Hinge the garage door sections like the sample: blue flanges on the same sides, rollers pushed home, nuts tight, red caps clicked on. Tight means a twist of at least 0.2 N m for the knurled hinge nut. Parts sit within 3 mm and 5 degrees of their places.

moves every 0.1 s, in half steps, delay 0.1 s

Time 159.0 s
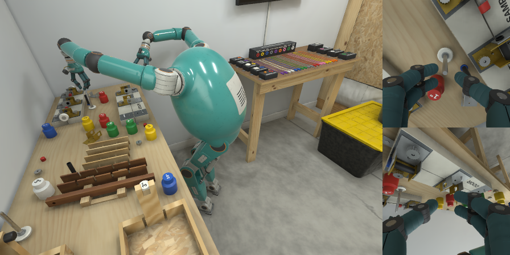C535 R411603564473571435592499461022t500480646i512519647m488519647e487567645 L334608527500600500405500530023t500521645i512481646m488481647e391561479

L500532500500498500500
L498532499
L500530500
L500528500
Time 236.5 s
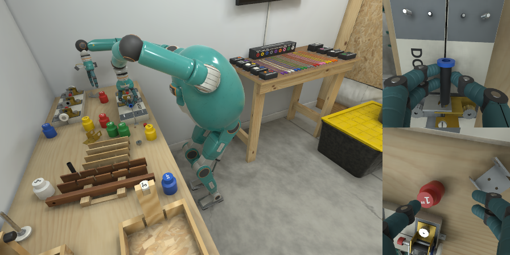C535 R335618559506599486434515574072t500455645i512544647m488545646e396571603 L406628504500600501407500463011t500513645i512485646m488486646e445541446

R465518533516440513500
R468518530515444511500
R481512520510464506500
hold
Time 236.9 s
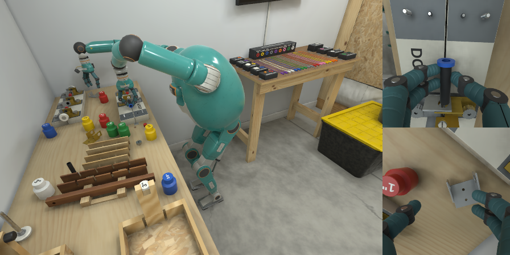C535 R328622567500600499408501540072t500455645i512544647m488545646e394572600 L406628504500600501407500463011t500513645i512485646m488486646e445541446

hold
hold
L500502500
L500504500498502499500
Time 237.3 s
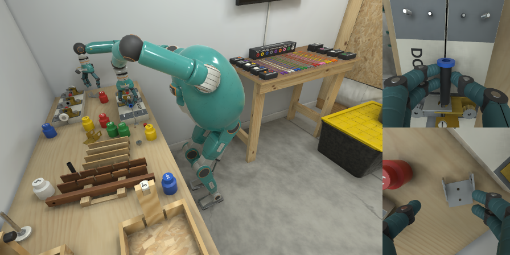C535 R328622567500600499408500539072t500455645i512544647m488545646e394572600 L406628504499600501407500463011t500513645i512485646m488486646e445541446

L502506501
L501506503
L502504501
L502502501500502500500
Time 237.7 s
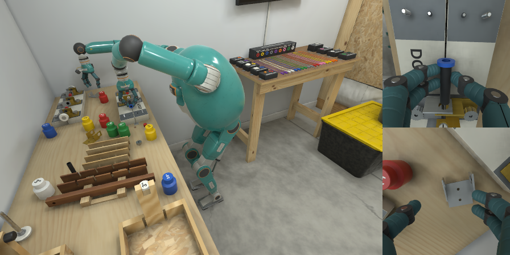C535 R328622567500600499408500539072t500455645i512544647m488545646e394572600 L406629505500600500407500464011t500513645i512485646m488486646e444542447

L499500502
L498500506
L496500509
L495500511
